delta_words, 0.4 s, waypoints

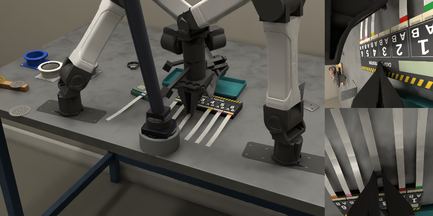R 61 625 1046, 7 99 9, -88 2 47, 10. L 120 619 1132, 41 52 -75, -25 85 46, 0. Camera 647, -1 50 86, 100 2 0

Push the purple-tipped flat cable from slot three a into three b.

R left 2 near 9 tipnear 2 tipleft 1 close 10 L right 0 tipaway 0
